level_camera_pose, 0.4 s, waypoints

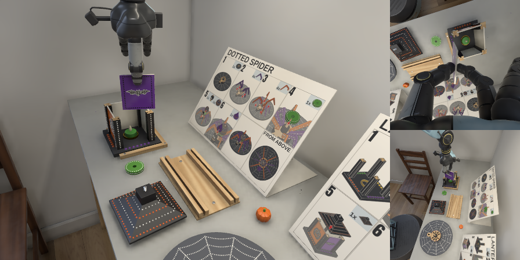R -142 231 653, -4 99 10, -18 -11 98, 0, tips 0 -11 176, 30 125 157, 0 11 176, -30 124 157. Base. Camera 479, 2 52 86, 100 -3 0
R465558413496599510482489598000t500500500i500500500m500500500r500500500 B500500500

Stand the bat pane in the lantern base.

R459560419493600507453491588000t500514493m500482492r500501500
